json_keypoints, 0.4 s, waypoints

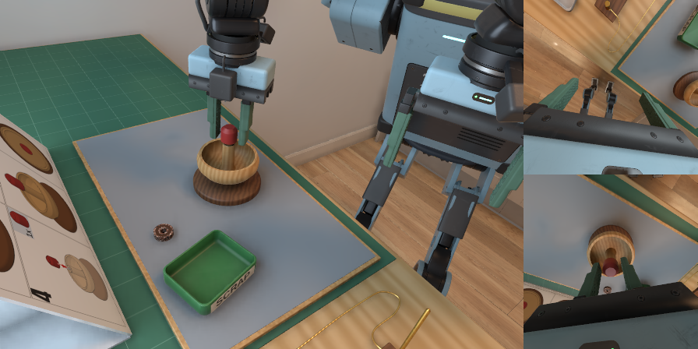R 500 -308 112, 0 0 -100, -24 97 0, 36. L 502 -10 176, 0 0 -100, 0 -100 0, 110. Base. Camera 908 -41 426, -70 -35 -63, -51 86 9
{"right": {"points": [499.7, -307.7, 231.8, 507.1, -335.1, 111.9, 493.5, -281.1, 111.7]}, "left": {"points": [501.6, -10.3, 295.7, 501.7, -75.3, 175.7, 501.6, 54.7, 175.7]}, "base": [0.0, 0.0, 0.000]}

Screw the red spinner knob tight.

{"right": {"points": [500.2, -308.4, 232.5, 525.6, -321.2, 112.6, 476.1, -295.5, 112.3]}, "left": {"points": [501.7, -10.2, 295.7, 501.8, -75.3, 175.7, 501.7, 54.7, 175.7]}}
